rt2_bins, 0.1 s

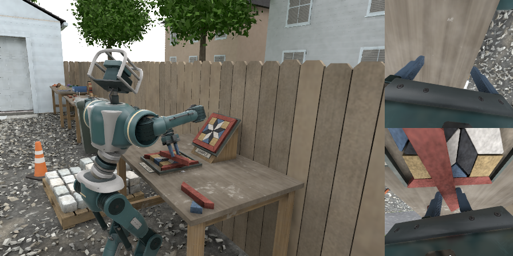R 372 -102 97, -1 -47 -88, 100 -1 0, 34. L 377 323 102, 0 -1 -100, -95 30 0, 110. Base. Camera -683 -1189 623, 72 65 -23, 68 -74 3

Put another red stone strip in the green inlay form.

0 116 148 128 128 127 117 255 128 128 128 128 128 128 0 128 128 128
